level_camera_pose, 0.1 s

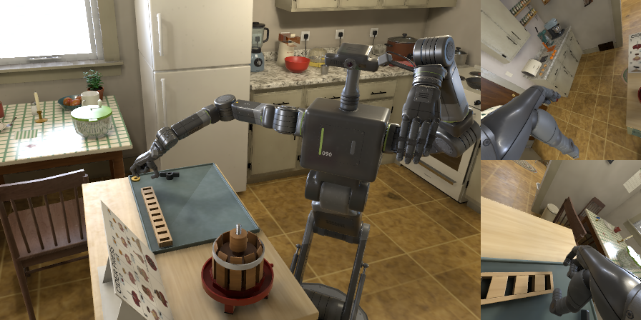R -384 918 1575, 1 100 0, -99 1 17, 32, tips 15 15 108, 15 80 109, 6 44 74, -10 40 67, -21 39 59. L 388 408 872, 0 100 0, 40 0 92, 96, tips 15 12 123, 21 -106 124, 4 -106 125, -13 -107 122, -28 -104 102. Base. Camera 999, 1 46 89, 100 -3 0
R404730644501600500401501517032t500500500i500500500m500500500r500500500l500500500 L597602468500600500540500592096t500500500i500500500m500500500r500500500l500500500 B500500500

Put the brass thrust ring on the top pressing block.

R396734656500600500407500535032
